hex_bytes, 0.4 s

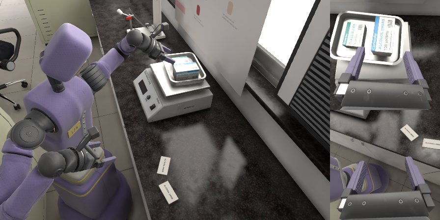R -190 620 424, 52 59 62, 73 7 -68, 68. L 23 552 870, 77 59 24, 24 7 -97, 68. Camera 819, 0 71 70, 100 0 0

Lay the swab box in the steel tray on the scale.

7FC8017FC8008008000007EB81175A82694F827000
